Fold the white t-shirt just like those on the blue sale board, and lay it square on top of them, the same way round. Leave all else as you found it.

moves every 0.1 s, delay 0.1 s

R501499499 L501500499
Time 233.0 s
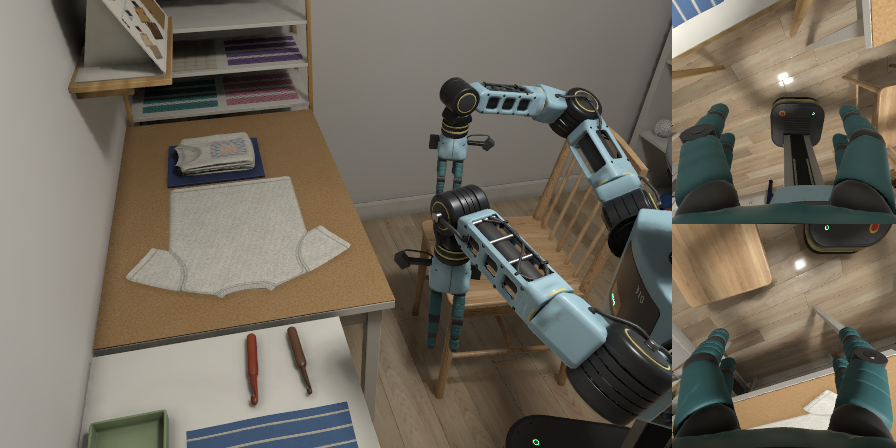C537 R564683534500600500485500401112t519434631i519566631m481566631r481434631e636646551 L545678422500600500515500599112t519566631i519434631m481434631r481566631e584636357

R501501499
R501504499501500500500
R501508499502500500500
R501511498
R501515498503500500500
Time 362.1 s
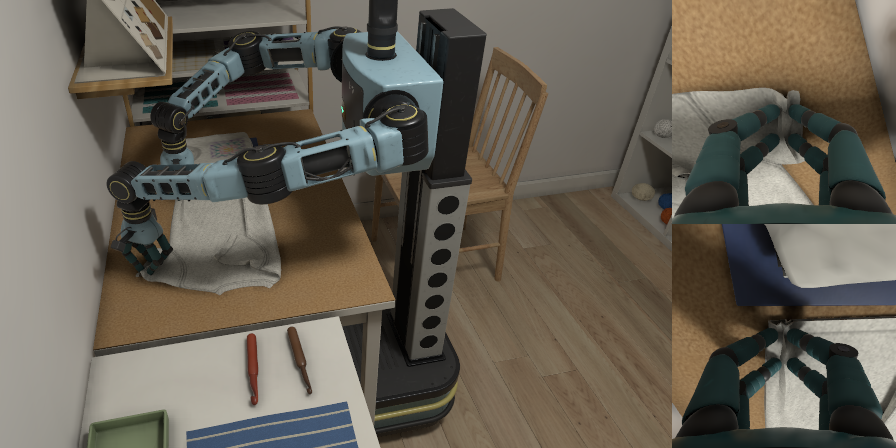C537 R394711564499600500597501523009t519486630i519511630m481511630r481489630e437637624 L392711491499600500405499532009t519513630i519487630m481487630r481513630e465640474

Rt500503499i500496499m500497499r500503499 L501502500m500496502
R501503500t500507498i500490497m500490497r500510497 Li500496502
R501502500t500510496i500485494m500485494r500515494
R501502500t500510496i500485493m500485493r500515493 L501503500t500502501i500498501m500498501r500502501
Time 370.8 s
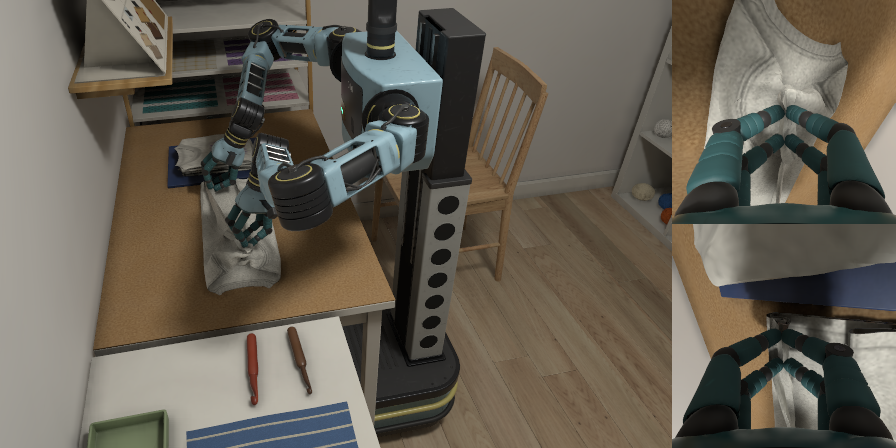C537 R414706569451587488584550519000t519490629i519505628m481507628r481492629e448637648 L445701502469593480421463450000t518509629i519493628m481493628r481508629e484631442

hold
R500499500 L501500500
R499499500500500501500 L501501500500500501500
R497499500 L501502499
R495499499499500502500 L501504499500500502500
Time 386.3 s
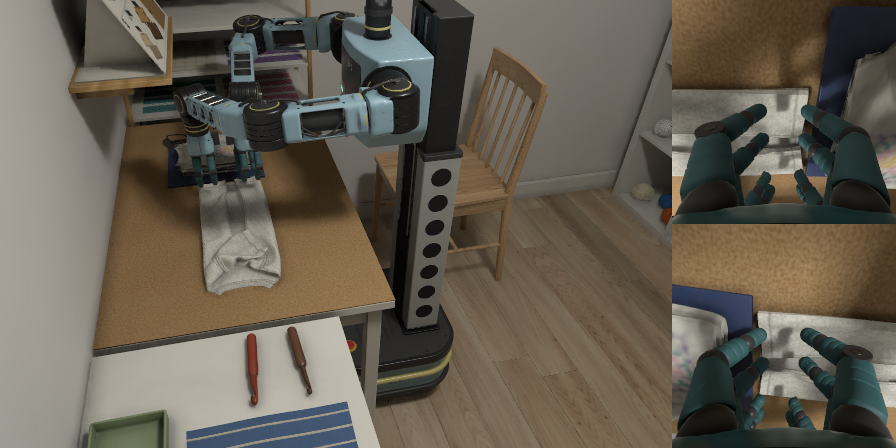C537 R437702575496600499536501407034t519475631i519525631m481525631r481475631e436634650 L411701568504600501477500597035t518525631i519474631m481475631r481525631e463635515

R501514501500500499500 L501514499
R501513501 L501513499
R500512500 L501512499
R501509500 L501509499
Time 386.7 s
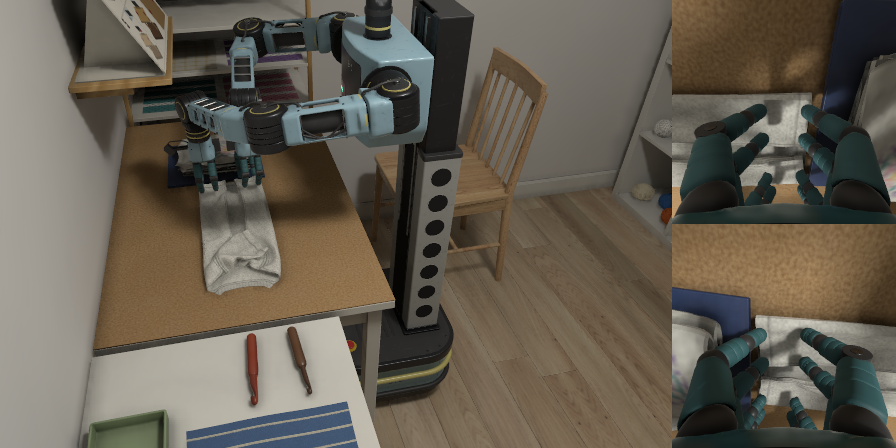C537 R437706575497600499536500407034t519475631i519525631m481525631r481475631e436636650 L411706568503600500477500597035t518525631i519474631m481475631r481525631e463637515

R501507500 L501506499
L501503500
hold
hold
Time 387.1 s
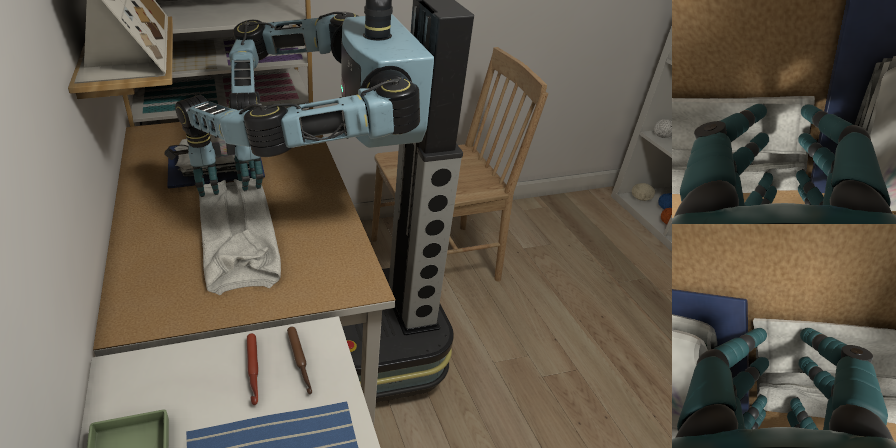C537 R437709575497600499536500407034t519475631i519525631m481525631r481475631e436638650 L410709568503600500477500597035t518525631i519474631m481475631r481525631e463639515

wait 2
R501500500 L501501500
R501501500
R501502500 L501502500
R501503500 L501502499
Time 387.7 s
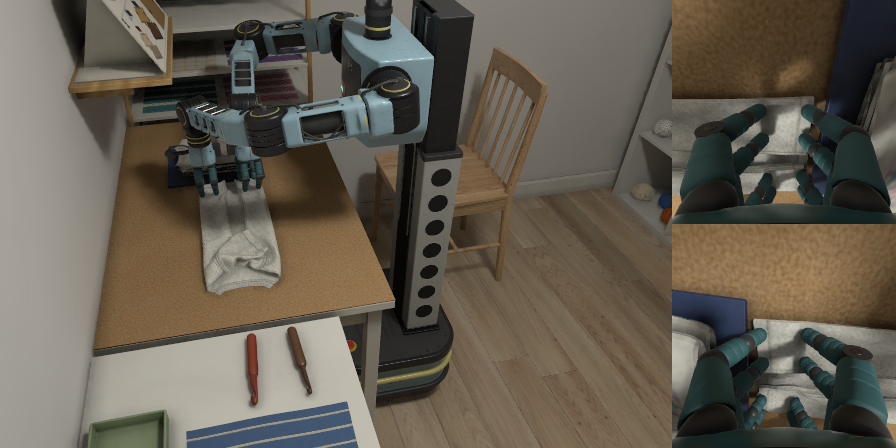C537 R437709575497600499536500407034t519475631i519525631m481525631r481475631e436638650 L410709568503600500477500597035t518525631i519474631m481475631r481525631e463639515

R501503500i500501500 L501503499
R501503500 L501503499
hold
R501502499
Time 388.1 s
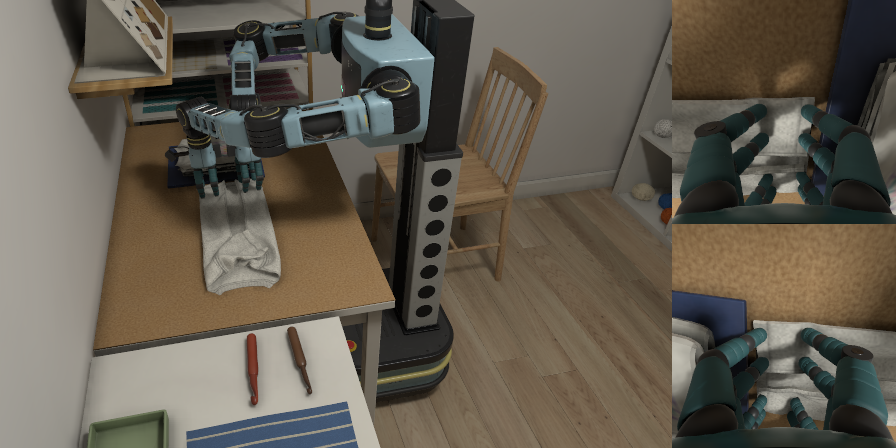C537 R437710575497600499536500407034t519475631i519525631m481525631r481474631e436638650 L410710568503600500477500597035t518525631i519474631m481475631r481525631e463639515

L501501500i500501500
R501502500 L501502500t501500500
R501502500
Rm500501500r500501500 Lr500501500
hold
R500502500 L501502499
L501502499500500500500t500501500
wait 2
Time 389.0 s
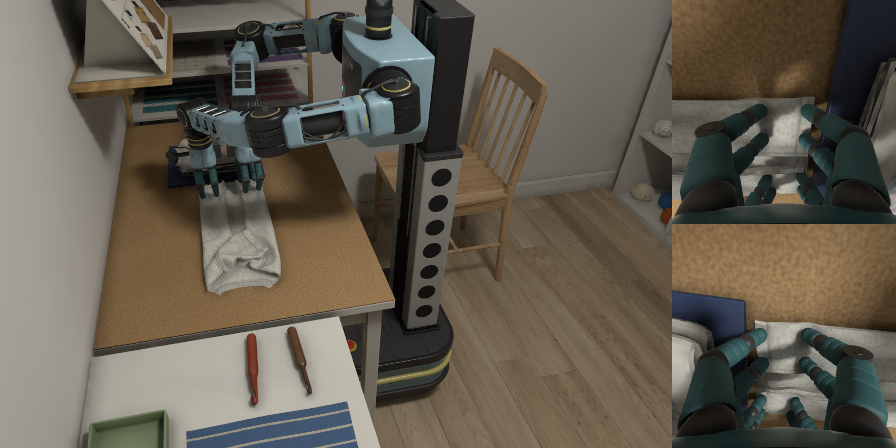C537 R437710575497600499536500407034t519475631i519525631m481525631r481475631e436638650 L411710568503600501477500597034t519525631i519475631m481475631r481525631e463639515

Lm500501500r500499500
R501503500t500506499i500491498m500491498r500510498 L501502500500500500500t500494499i500510498m500510498r500490498
Rt500512497i500482495m500482495r500519495 Lt500487496i500519494m500519494r500481494
R501502500t500516495i500476491m500476491r500524491 Lt500483495i500525491m500524491r500476491
Rt500513496i500480493m500481493r500519493 Lt500487496
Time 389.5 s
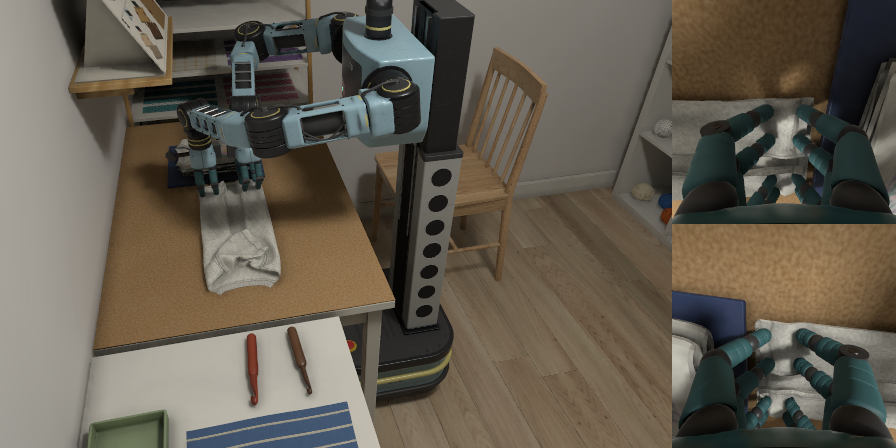C537 R437710575497600499536500407017t519482629i519516629m481515628r481486629e436639650 L410711568502600501477500597015t519517629i519486628m481486628r481514628e463640515

R501501499t500507499i500491498m500492498r500508498 Lt500494499i500508498m500508498r500492498
Rt500501501i500500502m500498501r500502501 L501500500t500500502i500499503m500502501r500498501
R501501500t500499502i500503503m500500502r500500502 L501501500t500501502i500496504m500500502r500500502
R501502500i500504503m500501502r500498502 L501502500t500502502i500495503m500499502r500502502
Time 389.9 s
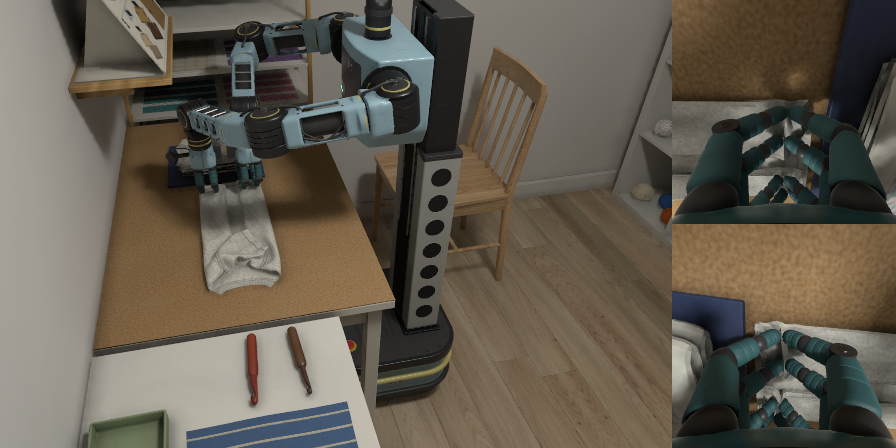C537 R437711575497600499536500407001t519489628i519506627m481508627r481492628e436639650 L410711568503600501477500597000t519511628i519495626m481492627r481509627e463640515

Rt500499502i500504503m500502502r500498502 Lm500498502r500502502
Ri500504502r500497501 L501502499i500496502r500502502
Rt500498501i500504502m500503501r500497501 Lt500503502i500496502m500497502r500502502
Rt500498501m500503501 Li500496502r500503501
Rt500497501i500505502m500504501r500496501 Lt500504502i500495502m500495502r500504502
Rt500494502i500508503m500507502r500493502 Lt500506502i500492502m500493502r500507502
Rt500492502i500510503m500508502r500492502 L501503500t500508502i500491502m500491502r500508502
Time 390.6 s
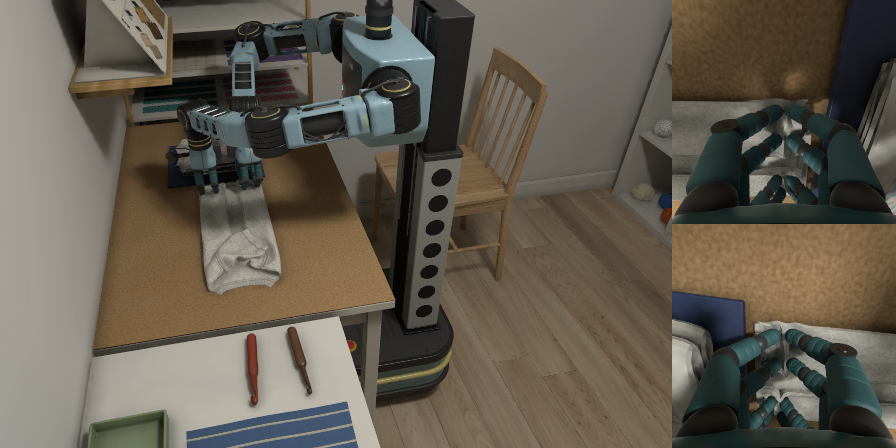C537 R437711575497600499536500407004t519489629i519509629m481510629r481490629e436639650 L410711568502600501477500597004t519511629i519491629m481490629r481511630e463640515

Rt500492502i500510502m500508502r500492502 Lt500508502i500491502m500491502r500508501
Rt500492502i500511502m500508502r500493502 L501503500t500508502i500491502m500491502r500508501
R500502501t500492502i500510502m500508502r500493502 Lt500508501i500492501m500491501r500508501
Rt500492502i500510502 L501502500t500508501i500492501
